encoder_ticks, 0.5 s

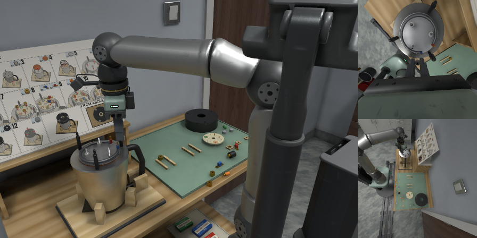R joints 13 -5 43 94 3 90 -30, 353 206 254, 0 0 -100, 87 -50 0, 12. Torso joints 309. Base. Camera -241 482 620, 70 -56 -45, -63 -78 0
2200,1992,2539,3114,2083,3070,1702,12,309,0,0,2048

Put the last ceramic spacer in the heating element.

2159,2062,2590,3067,2039,3067,1795,0,309,0,0,2048
